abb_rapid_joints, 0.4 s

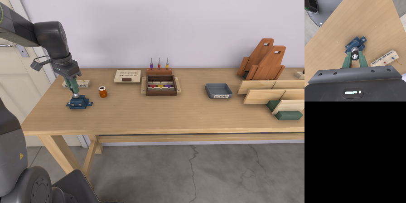R joints 27 29 94 0 57 49, 425 -261 951, 0 0 -100, 97 23 0, 21. Torso joints 433. Base. Camera -193 -136 1362, 54 -51 -67, -68 -73 1
MoveAbsJ [27.3,29.3,93.5,0.1,57.0,49.2], vmax, fine, tool0;
g_MoveTo 20.7;
Set_torso [433.0];
Set_base [0.0,0.0,0.0];

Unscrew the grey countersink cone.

MoveAbsJ [27.2,29.1,93.6,0.2,57.1,-5.6], vmax, fine, tool0;
g_MoveTo 10.6;
Set_base [0.1,0.0,0.0];
